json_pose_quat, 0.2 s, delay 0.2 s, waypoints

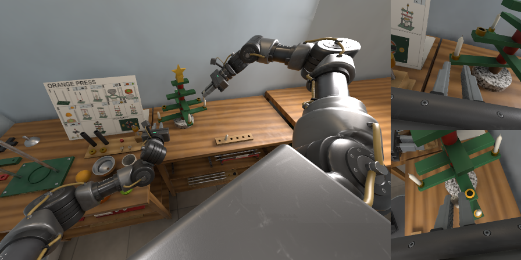R 578 -397 198, 28 65 -71, 92 -39 0, 11. L 585 -123 110, 88 -37 -31, -39 -92 0, 20. Camera 115 -42 592, 54 -35 -76, -54 -84 0
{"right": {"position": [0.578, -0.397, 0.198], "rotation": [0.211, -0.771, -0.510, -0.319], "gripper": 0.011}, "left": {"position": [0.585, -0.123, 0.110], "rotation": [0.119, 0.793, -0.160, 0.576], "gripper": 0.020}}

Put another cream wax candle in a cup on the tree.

{"right": {"position": [0.587, -0.395, 0.197], "rotation": [0.211, -0.771, -0.510, -0.317], "gripper": 0.007}, "left": {"position": [0.585, -0.124, 0.110], "rotation": [0.120, 0.793, -0.162, 0.575]}}
